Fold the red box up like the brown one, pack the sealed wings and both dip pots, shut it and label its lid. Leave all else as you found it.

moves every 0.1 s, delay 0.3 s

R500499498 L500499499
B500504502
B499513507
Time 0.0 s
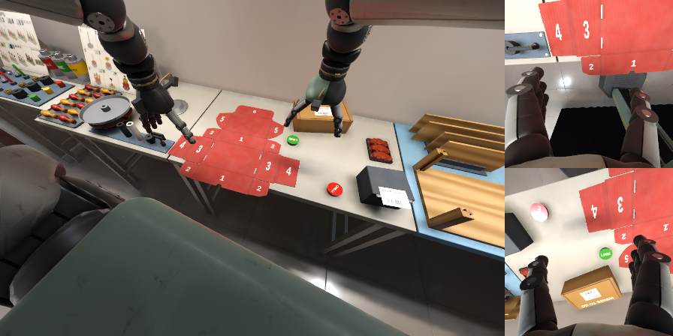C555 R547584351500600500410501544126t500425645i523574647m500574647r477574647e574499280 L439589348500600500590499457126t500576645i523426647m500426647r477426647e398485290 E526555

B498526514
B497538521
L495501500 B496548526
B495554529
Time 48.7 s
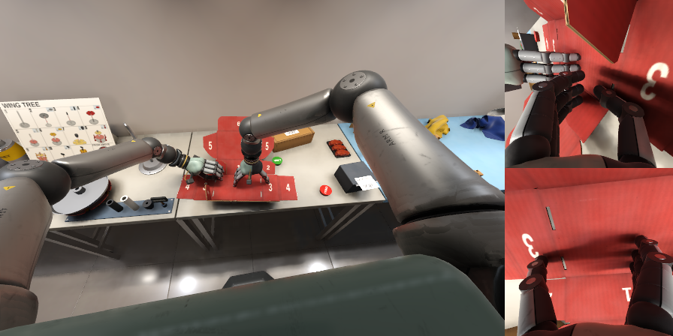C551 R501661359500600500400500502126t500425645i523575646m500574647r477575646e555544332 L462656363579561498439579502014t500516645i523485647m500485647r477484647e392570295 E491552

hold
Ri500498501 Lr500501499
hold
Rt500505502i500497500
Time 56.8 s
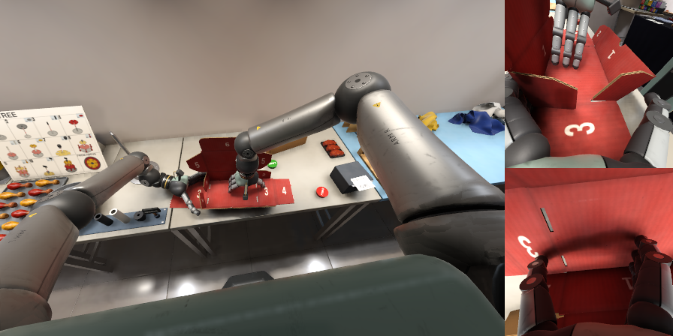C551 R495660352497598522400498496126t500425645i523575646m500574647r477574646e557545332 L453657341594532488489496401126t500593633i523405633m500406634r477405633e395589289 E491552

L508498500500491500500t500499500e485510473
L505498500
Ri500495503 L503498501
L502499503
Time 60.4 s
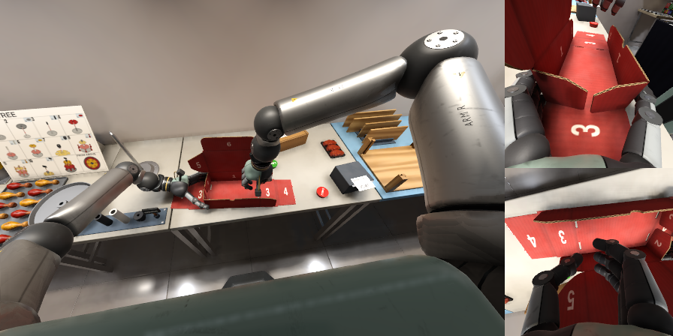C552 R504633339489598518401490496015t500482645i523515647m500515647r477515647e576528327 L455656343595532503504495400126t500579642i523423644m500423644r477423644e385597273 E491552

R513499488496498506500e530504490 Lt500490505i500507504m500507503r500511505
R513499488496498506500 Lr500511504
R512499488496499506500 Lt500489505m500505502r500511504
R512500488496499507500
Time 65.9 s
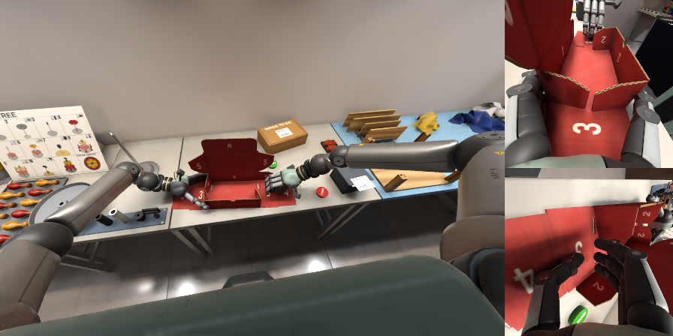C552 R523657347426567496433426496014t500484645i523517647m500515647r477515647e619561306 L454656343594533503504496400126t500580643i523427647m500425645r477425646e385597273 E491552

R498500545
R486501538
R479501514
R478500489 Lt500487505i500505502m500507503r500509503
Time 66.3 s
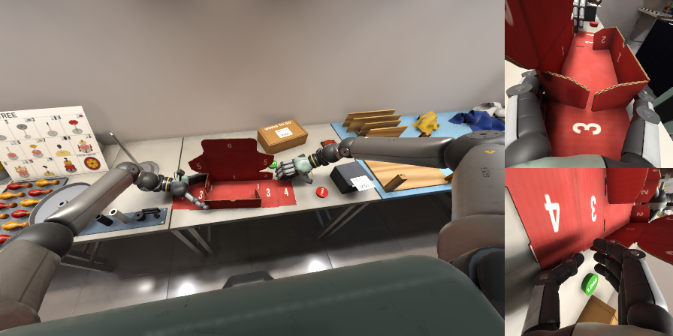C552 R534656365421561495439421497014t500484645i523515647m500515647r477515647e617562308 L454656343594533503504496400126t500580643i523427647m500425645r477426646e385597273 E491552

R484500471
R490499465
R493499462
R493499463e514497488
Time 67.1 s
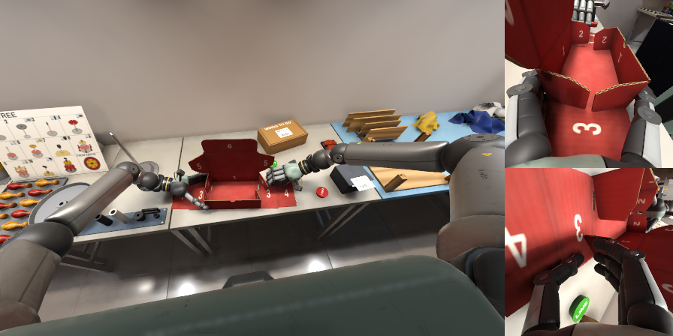C552 R522657353421562496438421497014t500484645i523515647m500515647r477515647e617563308 L454656343595533502504496400126t500581642i523427647m500426646r477426646e385597273 E491552

R472499501 Lm500509503
R476499506r500504502
R486499505r500504502
Rr500504501
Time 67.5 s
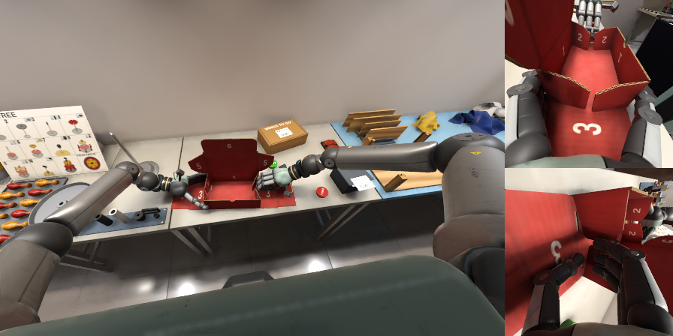C552 R510657348421561495439421497014t500484645i523515647m500515647r477512645e614565310 L454655344594533503504496400126t500581642i523427647m500426647r477426646e385597273 E491552

R501499500r500503501 Lt500488505m500510503
hold
hold
hold
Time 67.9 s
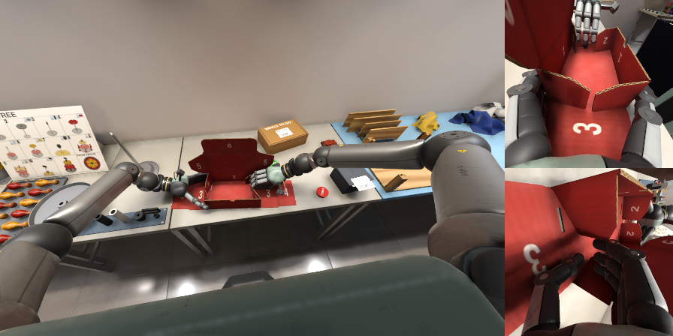C552 R505657350421562495439421497014t500484645i523515646m500515647r477515647e610566313 L454655344594533503505496400126t500581642i523427647m500427647r477426647e385597273 E491552

Rr500501500
hold
R501499499
hold
Rr500500499
Lt500487505i500504501r500507502
hold
R503499500r500499500
R514499503 Lt500489505i500503501m500508503r500506502
R528500506 Li500502501m500507503r500505502
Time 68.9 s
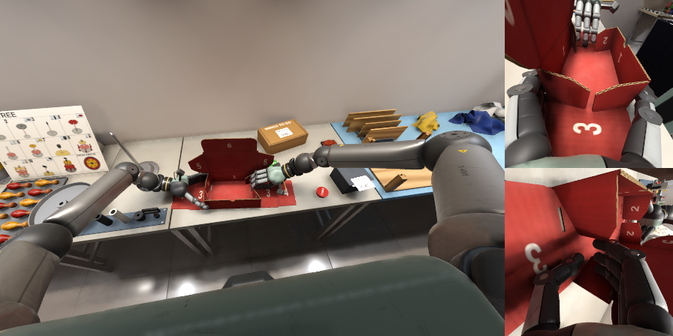C552 R505657350421562495439421497014t500484645i523515646m500515647r477516646e610566313 L454655344594533503505496400126t500581642i523427647m500427647r477426647e385597273 E491552

R539499507 Lt500490505
R543495505e517490487 Lt500490504i500502501m500507502
R536482500e519485485 Lt500489505
R524468495e519481485 Lt500488505i500504501m500509503r500506502
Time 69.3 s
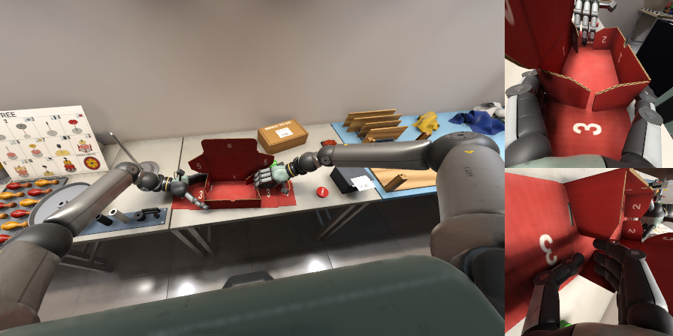C552 R511657351421562495438421497014t500484645i523515647m500515647r477515646e613565311 L455655344594533503505496400126t500581642i523427647m500427647r477426646e385597273 E491552

R508457491e516479487 Lt500487505m500510503
R495451490
R489450493
R490456498
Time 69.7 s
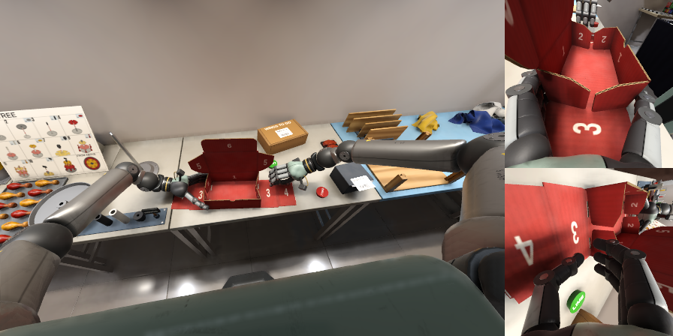C552 R526649352421561496439421497014t500484645i523515647m500515647r477515646e622559304 L454656343594533503505496400126t500581642i523427647m500427646r477426646e385597273 E491552

R493471512 Lt500489505
R496486525
R497497528 Lt500490504i500502501m500508503r500506502
R499501524e485497516 Lt500489505
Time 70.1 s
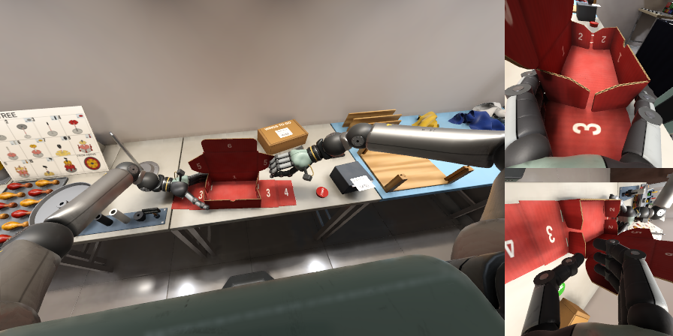C551 R523630350421562496438421497014t500484645i523515647m500515647r477515646e627552299 L454656344594533503504496400126t500580642i523427646m500427646r477425646e385597273 E491552

R509501506501500498500 Lt500488505i500503501m500509503
R520499488501500496500 Lr500505502
R530503477501500494500
R534511475501500491500
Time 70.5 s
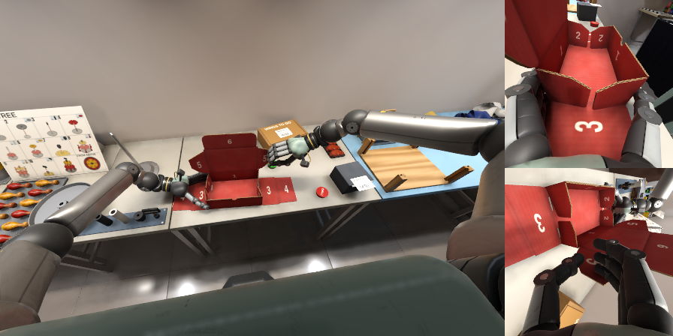C552 R522627360421561495439421497014t500484645i523515647m500515647r477515646e621550305 L454656344594533503505496400126t500580643i523427646m500427646r477426646e385597273 E491552

R532524481500500488500
R527534488500500487500
R524539491500500486500 Lt500491504i500502501m500507503r500504501
R523539491501500486500
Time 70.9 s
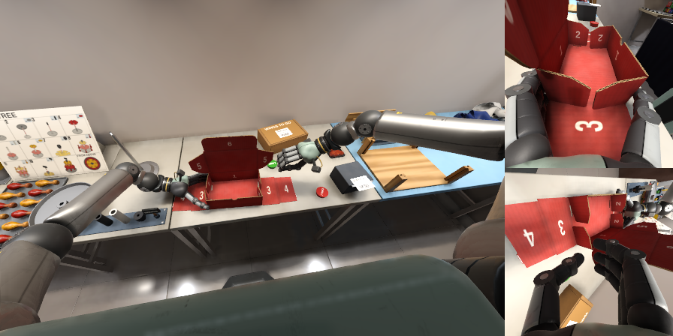C552 R534629353427568496432427496014t500484645i523515647m500515647r477515646e628548298 L454656344594533503505496400126t500579643i523427646m500427647r477426646e385597273 E491552

R521534492501500488500e494500507
R516525494501500490500e495499508 Lt500489504
R508513497 Lt500488505m500509503r500504502
R502504498500500498500 Lt500485506i500506502m500512504r500507503
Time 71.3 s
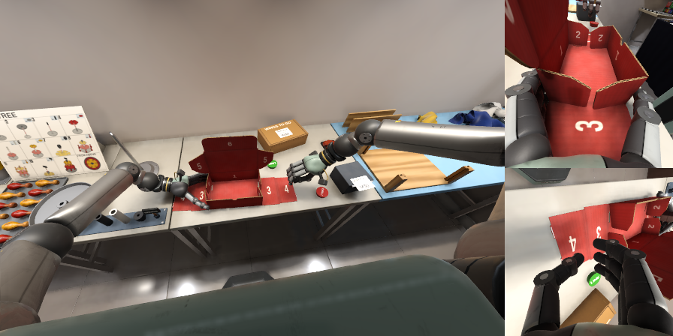C552 R545646349442582497419442496014t500484645i523515647m500515647r477515646e628550297 L455656343594533503505496400126t500580643i523427647m500427647r477426646e385597273 E491552

Lm500513504r500508503
Lm500512504
hold
hold
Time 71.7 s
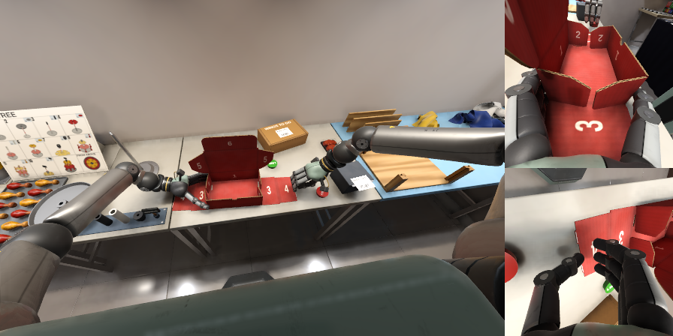C552 R550653347450586497414450495014t500484645i523515647m500515647r477515646e627549299 L454655344594533503505496400126t500579643i523428647m500427647r477426647e385597273 E491552

R499499499
hold
R499499499
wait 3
R502507504500498500500
R503514509500496500500
R502515507500497500500
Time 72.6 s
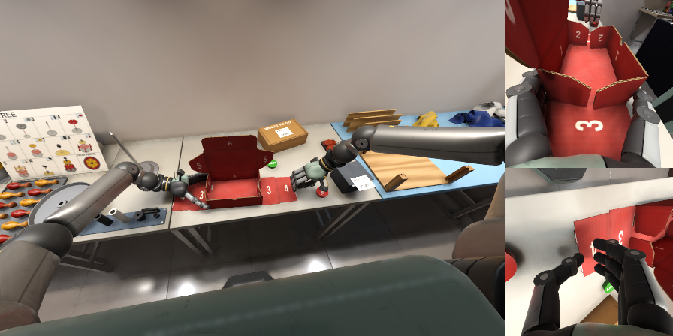C552 R550652347450586497414450495014t500484645i523515647m500515647r477515646e627549299 L454655344594533503504496400126t500580643i523428647m500428647r477427647e385597273 E491552

R500514503e494512505
R499508500e498512502
Re499506501
Rt500497501
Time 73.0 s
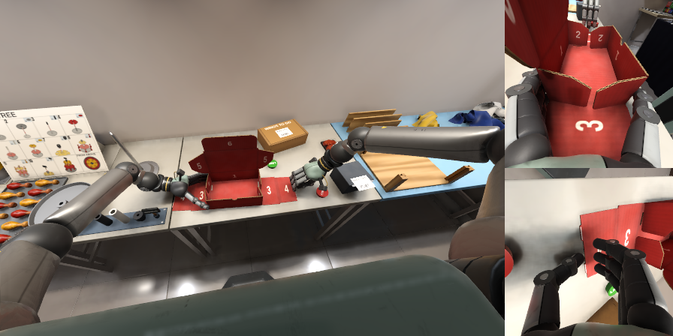C552 R550657350450586495414450492014t500484645i523515647m500515647r477515646e624551302 L454655343594533503505496400126t500580643i523428647m500428647r477427647e385597273 E491552

Rt500495502
R500501498t500498502i500498500m500498500r500499500 Lt500489505i500504502m500509503r500505502
R501501498t500502502i500495500m500495500r500495500 Lt500496502i500501501m500503501r500502501
R502501498m500495500 Lt500500499i500499500m500499500r500499500
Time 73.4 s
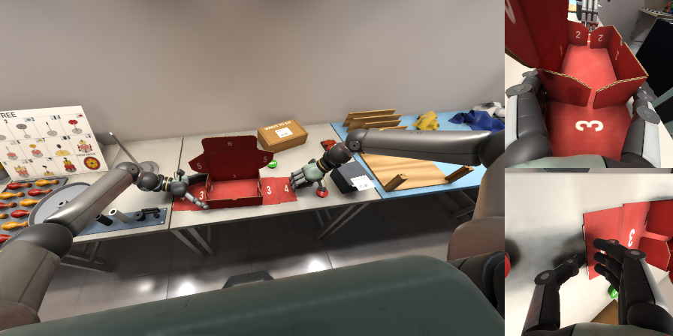C552 R550659351450586495414450492011t500487643i523515647m500515647r477515646e624554303 L454655344594533503505496400126t500580643i523428647m500428647r477427647e385597273 E491552

R502500498500499500500t500503501i500495500m500495500r500495500 Lt500500499
R502500498t500504501i500495500m500495500r500495500 Lt500501500i500499500m500499500r500499500
R502499499t500504500i500495500m500495500r500495500 Lt500501500i500499500m500500499r500499500
Ri500495500m500495500r500495500 Lt500502499i500497499m500498498r500497498
R500500499i500498499m500498499r500499499 Lt500503498i500497498m500496497r500496497
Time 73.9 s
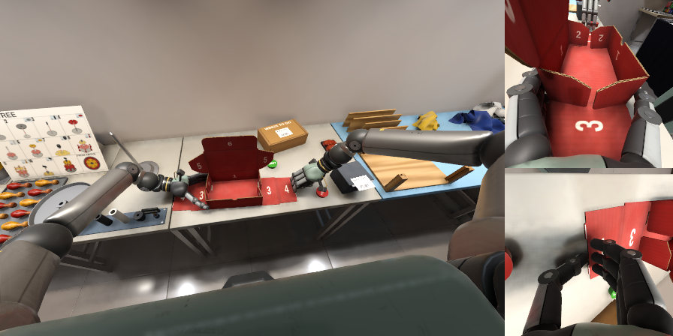C552 R551659350450586495414450491003t500490644i523511647m500510647r477511647e624554302 L454656343594533503505496400126t500581642i523427647m500426647r477425646e385597273 E491552

R498502499t500507497i500497499m500495498r500497499 L501499498t500503497i500497497m500495497
R495501499t500504498i500499499m500497498r500499499 L506499496500498500500i500498498m500498499
R494500498t500503499 L509498495500495500500t500493504r500502501
R493499498 L507498496t500494503i500498499m500503502r500504502
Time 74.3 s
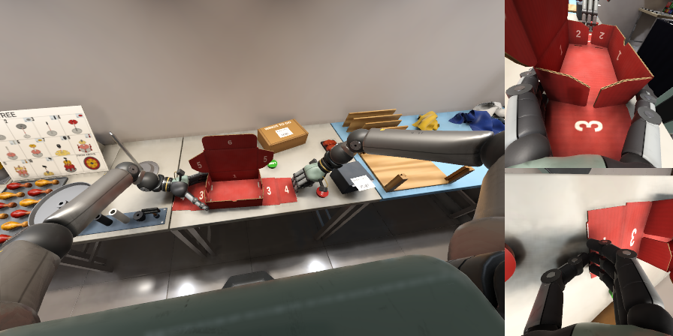C552 R551659350450586495414450491000t500492645i523506647m500507647r477506646e624554302 L454656343594533503505496400126t500584640i523423645m500424645r477423645e385597273 E491552

R494499498m500496499 L502498498t500496502
Rt500505498i500499500m500495498r500499500 Lt500495503m500499500r500499500
R496501499 Lt500491505i500503502m500502501r500502501
Lt500486507i500505503m500505502r500505502
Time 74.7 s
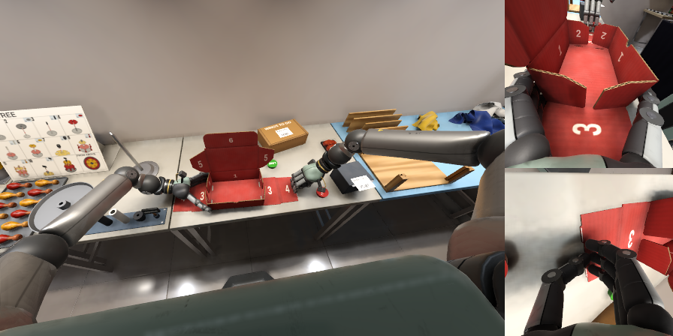C552 R550659350450587495414450491000t500494644i523504646m500508647r477504645e623554303 L457655342594533507509495400126t500585640i523419643m500421644r477422644e384600268 E491552

Lt500484507i500508503m500508503r500508503
Lm500508503
Rt500504498 Li500506502m500507503r500509503
Lt500488505m500508503r500511504
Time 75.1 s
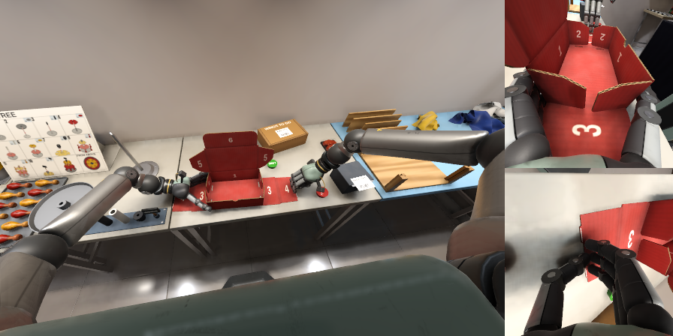C552 R549660350451587495414450492000t500494644i523504646m500508647r477504645e623554303 L457655342594533507509495401126t500581642i523420643m500421644r477423645e383600268 E491552

Li500502501
Rm500496499 Lr500511504
hold
hold
R495500498
R493500498500499500500
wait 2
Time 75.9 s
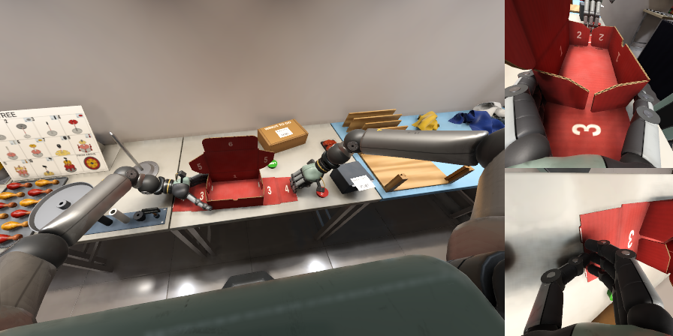C552 R549660350451587495414450492000t500494644i523503646m500508647r477504645e623554303 L456655342594533507508495400126t500579643i523425645m500424645r477424645e383600268 E491552

hold
R495497498500499506500
R495493498499499511500 Lt500488504r500512504
R496490499499499516500
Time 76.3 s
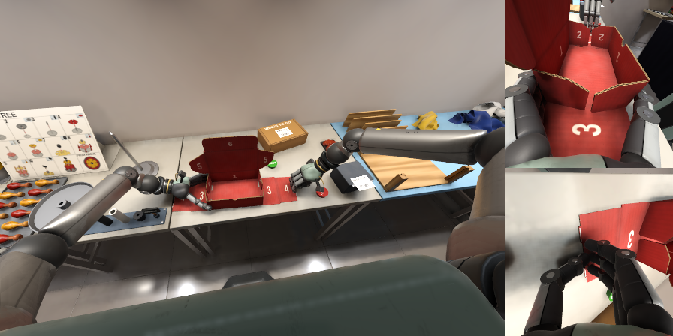C551 R549659350451587495413451491000t500493644i523503646m500507647r477504645e623554304 L456655342594533507509495400126t500579643i523425645m500424645r477424645e383600268 E491552

R496489499499500519500
R495490498498500519500t500509497m500497499
R493489498498499517500
R487486497499499513500
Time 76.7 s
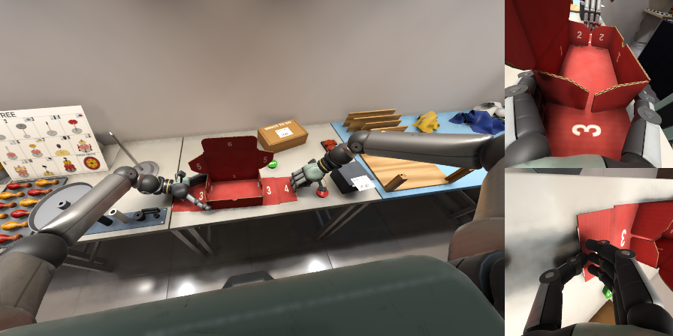C552 R548657350441580493420440492000t500490645i523503646m500506647r477504645e625555300 L456655342594533507509495400126t500579642i523425645m500425645r477424645e383600267 E491552

R482484497500499509500e499500502
R477484496t500509497i500499500m500496498
R475487495t500508497i500499499r500499499
R481495496t500506498i500498499m500493497
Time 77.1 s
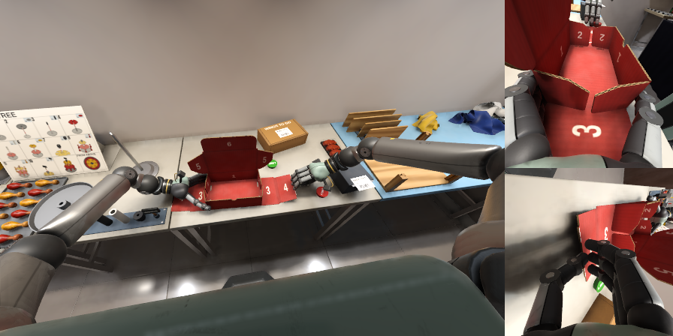C552 R547652350425565492435424494000t500491645i523503646m500506647r477504645e628558297 L455655342594533507509496401126t500580642i523425645m500425645r477424645e383600267 E491552

R490499497t500502500i500499499m500493497r500499500
R501492498500500499500t500496501i500503500m500497498r500504501
R510484499500500497500t500486503i500511501m500505499r500511502 Lt500489505i500501501r500513505
R523496501501500495500t500482502i500516501m500509499r500516501 Lt500491504i500499500m500504502r500509504
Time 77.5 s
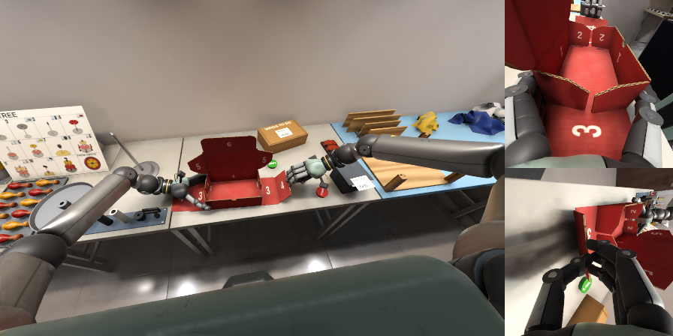C551 R541646350422562492438422493000t500498642i523505646m500510648r477503645e628557297 L456656343594533507509496401126t500580642i523425645m500425645r477424645e383600268 E491552

R534515502501500494500t500483502i500514501m500512500r500515501 Lt500493503i500498499m500502501r500507503
R526529502 Lt500493503m500503501r500509503
R514532501500499498500m500505500r500505500 Li500503502m500505502r500511504
R504521499t500497500 Lt500490504i500505502m500506502r500512504
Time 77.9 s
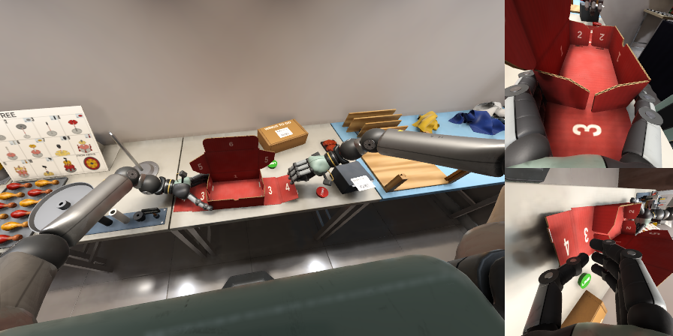C552 R546643350425565492435424493008t500488644i523513646m500513647r477512646e630554294 L457655342594533507509496400126t500580642i523424645m500425646r477425646e384600267 E491552

Lt500489505r500512504
R500499499 Lt500487506i500505502m500508503r500514505
hold
R498499499t500501500i500499500m500499500r500499500 Lm500507503
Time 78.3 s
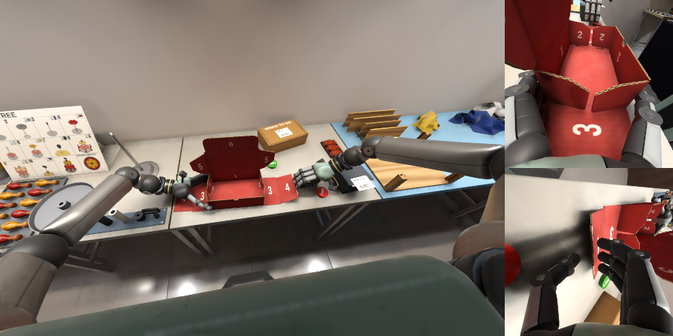C552 R553655350427568491432427493027t500477645i523521647m500522647r477522647e628558296 L457656342594533507509495401126t500580642i523425645m500425646r477425646e384600267 E491552

R489503498500501501500 Li500503501m500506502r500513504
R479506497500502502500t500503500i500498500m500498500r500498500
R475505496500501501500t500506500i500494500m500495500r500495500e492504510
R476501497t500506500m500494500
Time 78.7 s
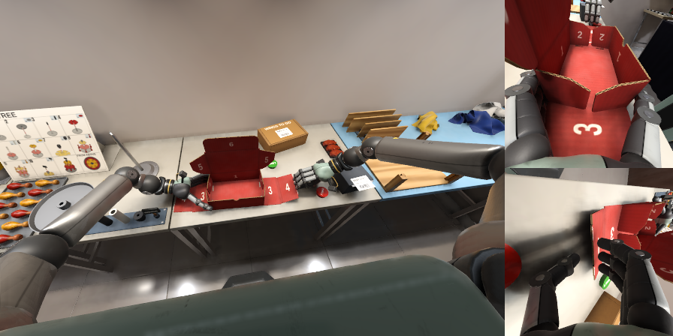C552 R553655351427568492432427492028t500477645i523522647m500522647r477522647e628558297 L457655342594533507509496400126t500581642i523427646m500426646r477426646e384600268 E491552

R479499497501500498500t500506500i500494500m500494500r500495500
R484499497501500496500t500506500i500494500m500494500r500495500
R488495497501500492500t500501500i500494500m500494500r500495500
R492491498501500489500i500494500m500494500r500495500
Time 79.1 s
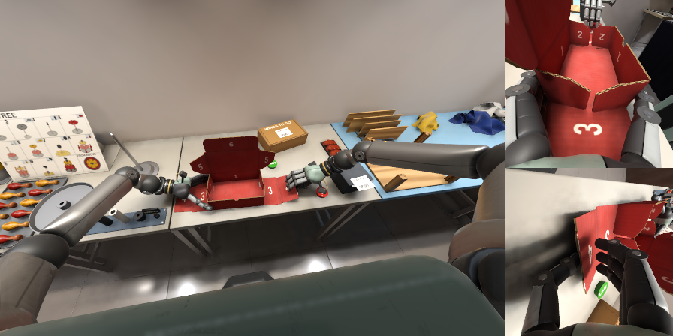C552 R544657350426567492433426493019t500481645i523517647m500518647r477518647e626560299 L457656342594533507509496400126t500581642i523427646m500426646r477426646e384600268 E491552

R496492499501500492500i500494500m500494500r500495500
Ri500494499m500494499r500495500
Rm500495499r500495500
R500498499500500499500i500497500r500495500
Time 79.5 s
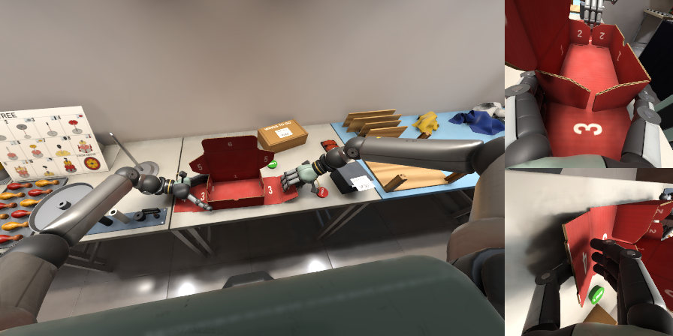C552 R539656349434575493425434492010t500483646i523510647m500511647r477512647e624558302 L457656342594533507509496400126t500581642i523427646m500426646r477426646e384600267 E491552

R496491498501500493500t500506498i500499499m500499499r500499499
R492483497501500486500t500513495i500495498m500496498r500496498 Li500504502m500505502r500512504
R489480497501500484500t500521490i500491495m500492496r500493495
R487480497502500485500t500524487i500489494m500489495r500490495
